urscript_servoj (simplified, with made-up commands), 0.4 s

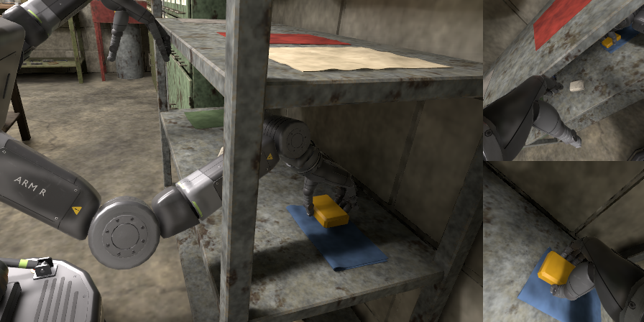R joints 72 15 -21 70 18 -70 13, 783 -215 629, 13 0 -99, 99 4 13, 55, tips 15 10 125, 21 81 125, 5 81 125, -12 81 122, -28 90 109. L joints 149 35 -82 129 94 -96 94, 430 78 898, 0 0 -100, -100 0 0, 96, tips 15 12 123, 21 -106 124, 4 -106 125, -13 -107 122, -28 -104 102. Torso joints 60. Camera 409 -724 1023, 29 85 -44, 95 -31 4
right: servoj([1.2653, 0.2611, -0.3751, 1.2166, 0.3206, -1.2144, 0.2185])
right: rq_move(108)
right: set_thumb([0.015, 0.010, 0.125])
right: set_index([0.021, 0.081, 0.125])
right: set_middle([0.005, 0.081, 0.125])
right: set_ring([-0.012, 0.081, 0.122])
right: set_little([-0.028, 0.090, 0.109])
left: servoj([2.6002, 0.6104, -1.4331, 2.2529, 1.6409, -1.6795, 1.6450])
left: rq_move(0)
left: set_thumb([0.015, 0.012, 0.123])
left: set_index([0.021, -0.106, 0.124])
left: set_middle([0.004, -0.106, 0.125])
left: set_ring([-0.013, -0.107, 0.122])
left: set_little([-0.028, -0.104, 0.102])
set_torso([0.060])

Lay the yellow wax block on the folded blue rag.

right: servoj([1.2610, 0.2600, -0.3757, 1.2093, 0.3192, -1.2041, 0.2173])
right: rq_move(144)
right: set_thumb([0.015, 0.009, 0.125])
right: set_index([0.021, 0.080, 0.125])
right: set_middle([0.005, 0.080, 0.125])
right: set_ring([-0.012, 0.080, 0.122])
